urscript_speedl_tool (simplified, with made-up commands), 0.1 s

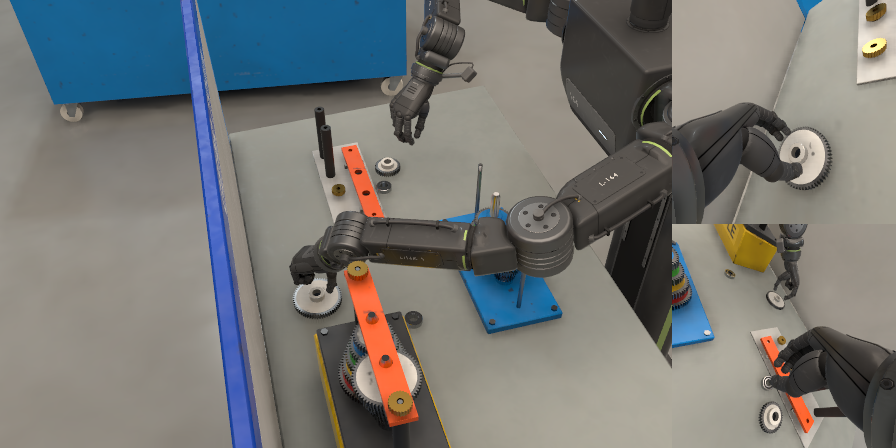R 86 903 1174, 0 100 0, -74 0 -68, 10, tips 13 28 104, 20 51 105, 5 51 105, -8 34 55, -18 33 50. L -113 997 875, 0 100 0, 83 0 -56, 40, tips 12 -13 104, 20 -66 106, 5 -66 105, -8 -34 56, -18 -33 50. Base. Camera 1047, -6 70 72, 100 8 0

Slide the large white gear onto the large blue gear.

right: speedl(in_tool([-0.107, -0.019, 0.114, 0.00, 0.00, -0.43]), a=5)
right: rq_move(168)
right: set_thumb([0.000, -0.053, 0.000])
right: set_index([0.000, 0.057, 0.000])
right: set_middle([0.000, 0.053, 0.000])
right: set_ring([0.000, 0.000, 0.000])
right: set_little([0.000, 0.000, 0.000])
left: speedl(in_tool([0.001, 0.004, -0.011, 0.00, 0.00, 0.00]), a=5)
left: rq_move(129)
left: set_thumb([0.000, 0.000, 0.000])
left: set_index([0.000, 0.000, 0.000])
left: set_middle([0.000, 0.000, 0.000])
left: set_ring([0.000, 0.000, 0.000])
left: set_little([0.000, 0.000, 0.000])
set_base([0.000, 0.000, 0.00])
